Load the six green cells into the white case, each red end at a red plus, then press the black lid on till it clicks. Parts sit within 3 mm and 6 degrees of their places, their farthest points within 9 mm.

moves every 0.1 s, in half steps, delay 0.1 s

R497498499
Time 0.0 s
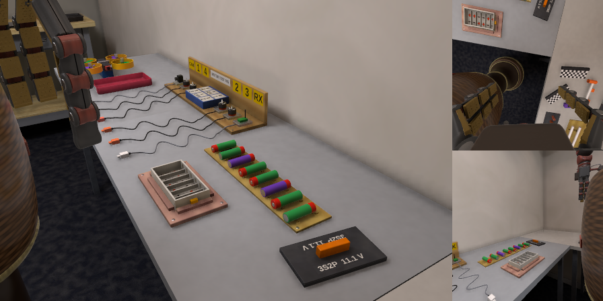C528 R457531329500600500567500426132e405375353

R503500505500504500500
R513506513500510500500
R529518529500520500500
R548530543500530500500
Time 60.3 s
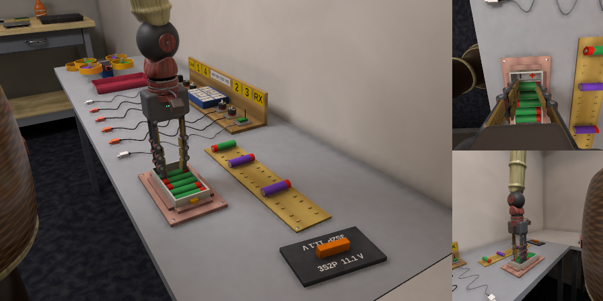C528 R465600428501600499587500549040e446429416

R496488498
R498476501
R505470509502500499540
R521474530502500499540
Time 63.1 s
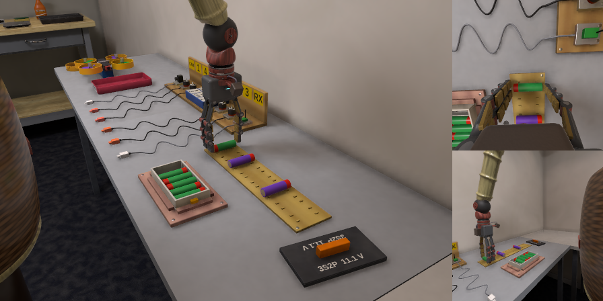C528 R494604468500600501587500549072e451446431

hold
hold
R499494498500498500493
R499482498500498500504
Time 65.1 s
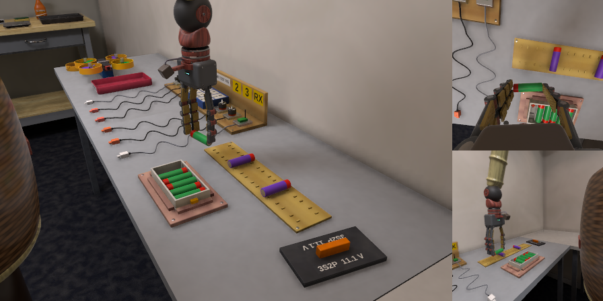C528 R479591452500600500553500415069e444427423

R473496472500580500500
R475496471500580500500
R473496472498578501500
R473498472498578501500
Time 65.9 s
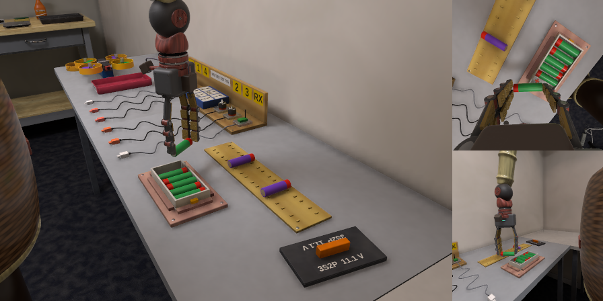C528 R468591441500600500448500415069e441423419

R473500472500566500500
R473504472500552500500
R477508474500536500500
R484512482498518501500
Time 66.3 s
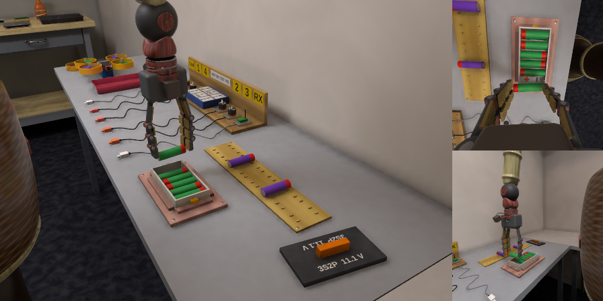C528 R463592435500600500416500446069e440422418

R491514489
R495510496500500500500
hold
hold
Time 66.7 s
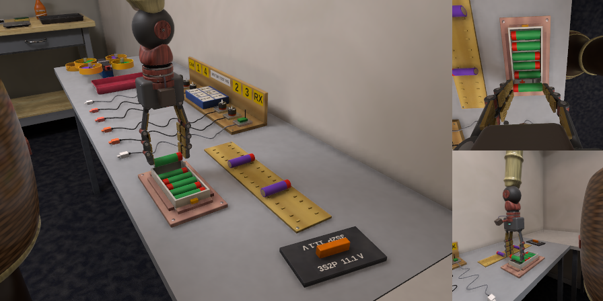C528 R461595433500600499413499450069e441424418

hold
hold
hold
hold
R501502497
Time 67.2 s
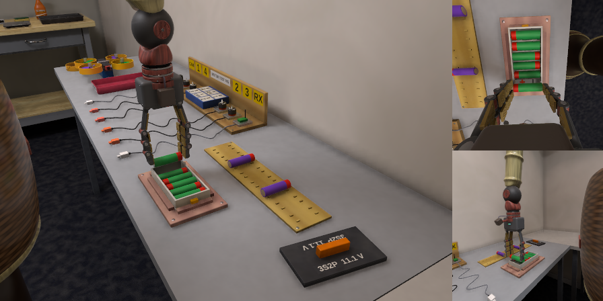C528 R461595433500600499413500450069e441424418

R500506496502502499500
R500510496
R498512497
R499514498
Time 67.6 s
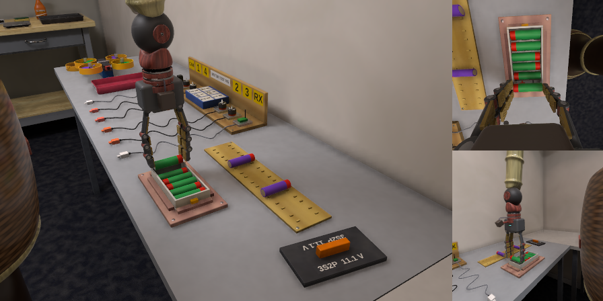C528 R462597433500600500413500451069e442426418

R499516498500500500514
hold
hold
hold
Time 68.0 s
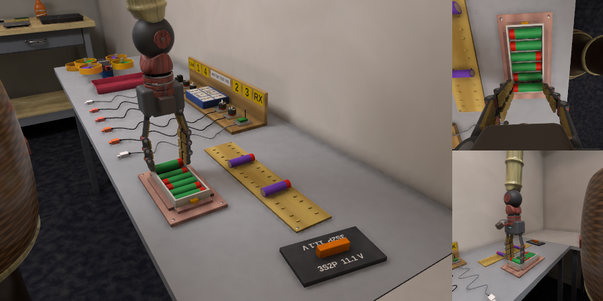C528 R462599433500600500413500451069e443428419

hold
R499498498
R500492496
R503472486
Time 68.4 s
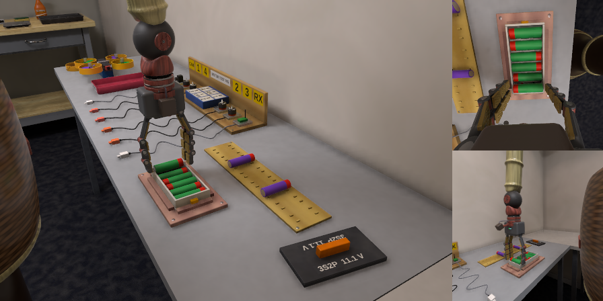C528 R462600433500600500413500451083e443429419

R509456480
R508464483
hold
hold
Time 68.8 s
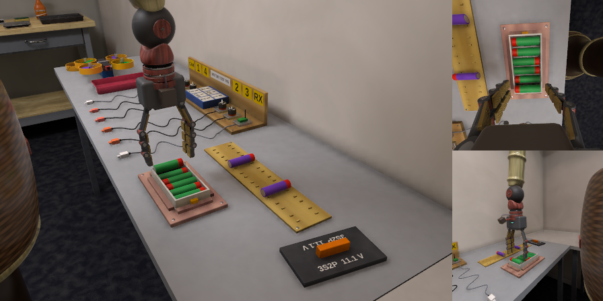C528 R463593430500600500413500451083e442423415

R500500500500500500460
R498498501500500500460
R497496499500500500460
hold
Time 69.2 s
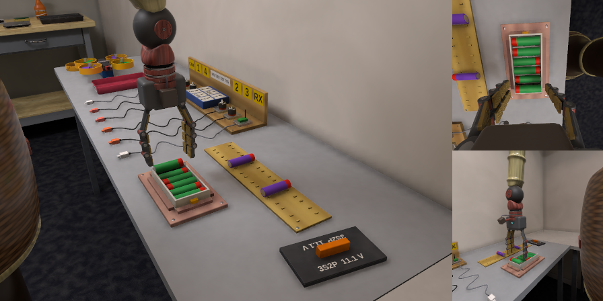C528 R463594431500600500413500451081e442423415

R498496497500500500460
R501498497500500500464
hold
R499498498
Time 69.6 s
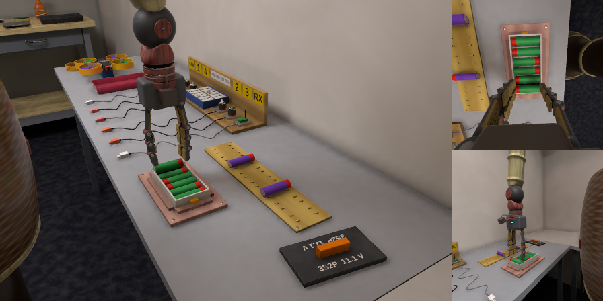C528 R463594430500600500413500451053e442423415

hold
hold
R499498498
R499508498
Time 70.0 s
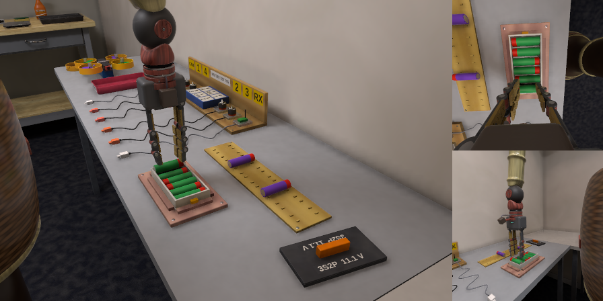C528 R463594430500600500413500451039e442423415

R499520498
R499528498
R500530500
R499532498
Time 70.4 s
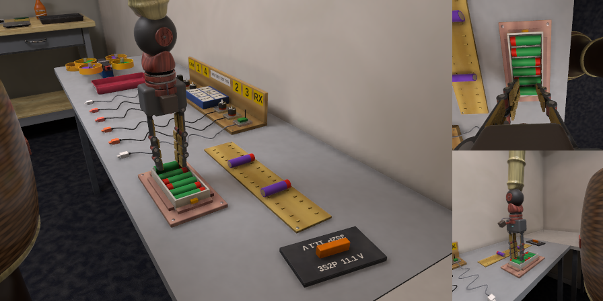C528 R463598430500600500413500451039e444427416

R497530499
R496524500
hold
hold
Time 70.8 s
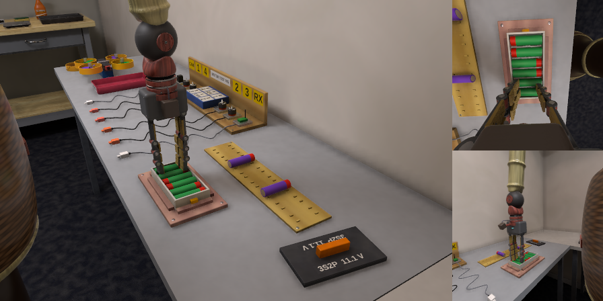C528 R464600430500600500413500451040e445429417

R496504500500500500504
R496486498
R500474496
R507466489
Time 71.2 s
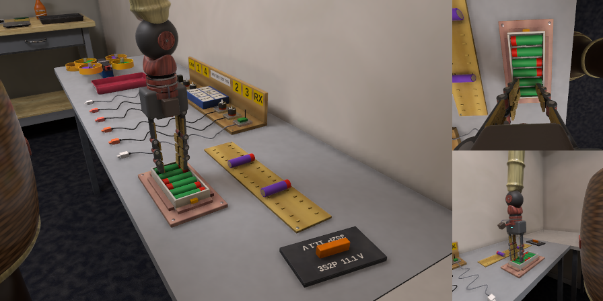C528 R464599431500600499413500451040e444428417

R530470468502500499500
R556478449502496499492
R578488436500486500500
R585496432498476501500
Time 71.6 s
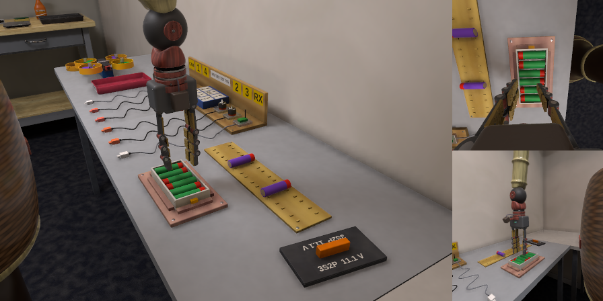C528 R472593423501600500414501448044e446424410

R585498429500466500500
R584496430500456500500
R581496429499448498500
R581498429499444498500
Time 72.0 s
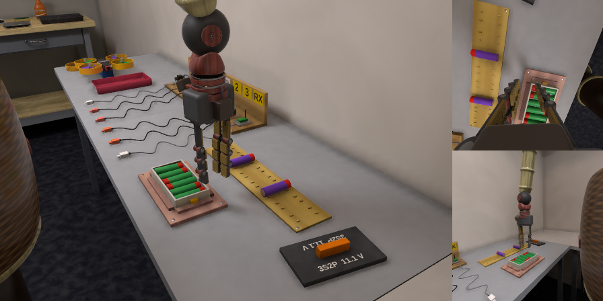C528 R493594406500600501436500423036e457427393

R582496431499444498500
R582496431499444498500
R582496431499444498500
R582498431499444498500
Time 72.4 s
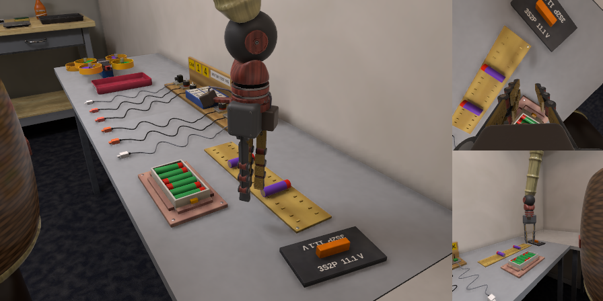C528 R509594393499600501468501405036e463430385

R582496431499444498500
R582496431499444498500
R580496432499448498500
R578498436499454498500
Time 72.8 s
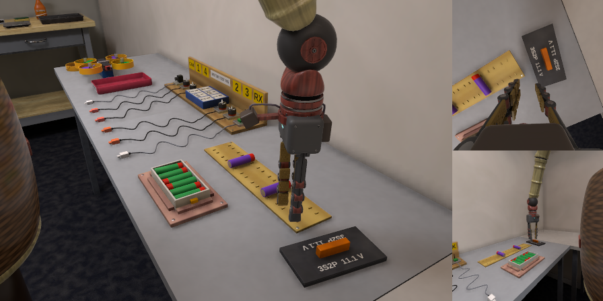C528 R528594378499600501509501400036e469437374

R567504445498464497500
R551510457498474497500
R528516476499486498500
R509514492499494498500
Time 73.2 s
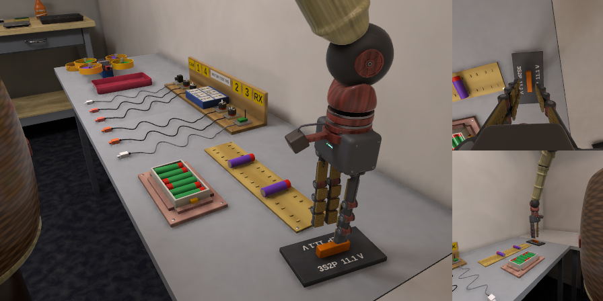C528 R542596367499600500532500405036e474445367

R497510499
hold
hold
hold
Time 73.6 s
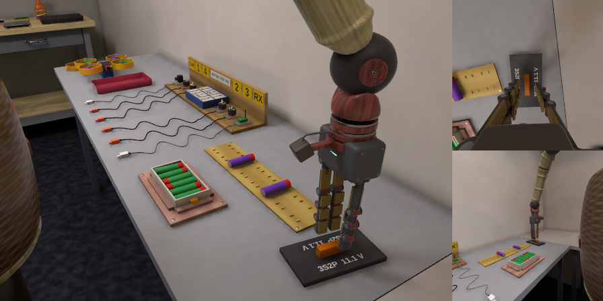C528 R542598367500600500534500406036e475448366

hold
hold
R497496502
R495494503
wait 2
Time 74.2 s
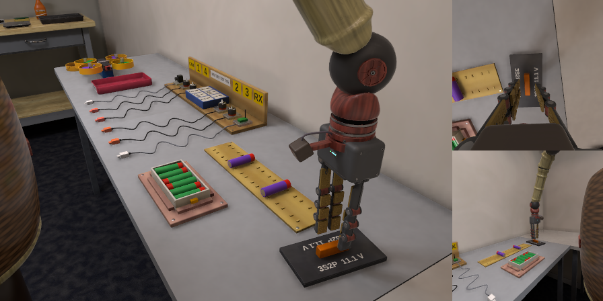C528 R542598367500600500534500406036e475448366

hold
R497518499
R496536500
R494536501
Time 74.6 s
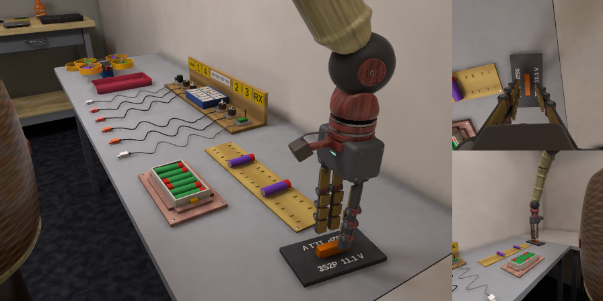C528 R542599367500600500534500406036e475449366

R499520503501500497471
R498506501
hold
R496496500
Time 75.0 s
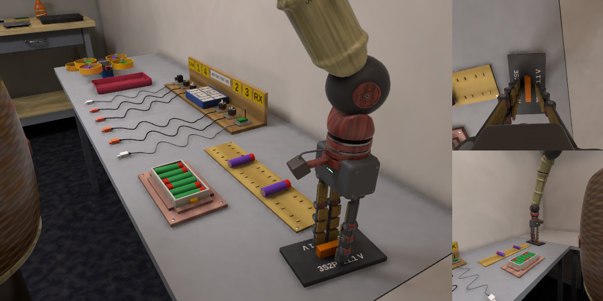C528 R542606367500600500534500406036e476454367

Re514508501
hold
hold
hold
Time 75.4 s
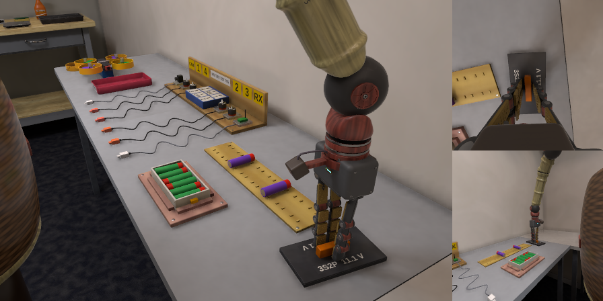C528 R542606367500600500534500406022e477453367

hold
hold
hold
hold
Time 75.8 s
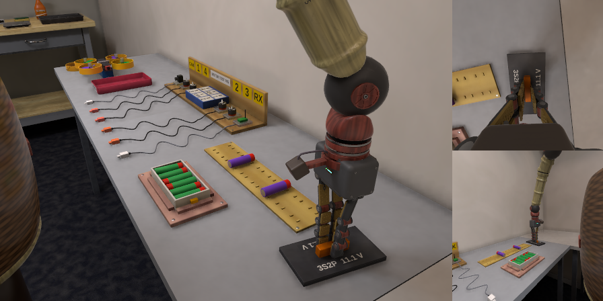C528 R542606367500600500534500406013e477453367

R497494499
R497480499
R496462500
R493440504
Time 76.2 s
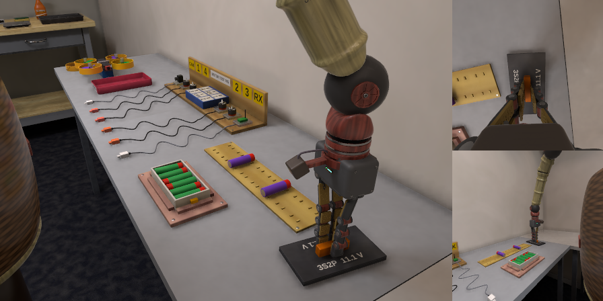C528 R542605367500600500534500406013e476452366

R485428514501502502500
R463438535501512502500
R437462558501522502500
R423482573498534501500
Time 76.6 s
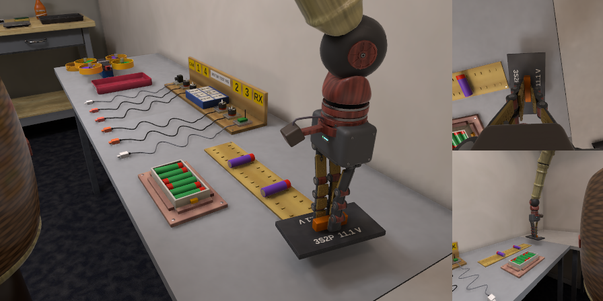C528 R538592371501600501530500405013e473440369

R419492578498544501500
R417498579501554502500
R416500577503558501500
R418498576501560502500
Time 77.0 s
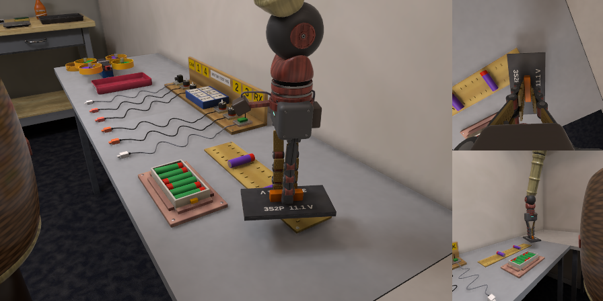C528 R521590387501600499499499400013e466432379

R416498577501562502500
R417498579500562500500
R416498577500560500500
R416498577503560501500
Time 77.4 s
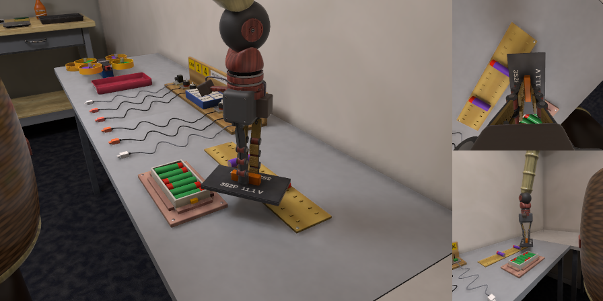C528 R504591404501600499455500411013e460427391

R418498576503560501500
R427498568501552502500
R437498558501544502500
R457496541503532501500
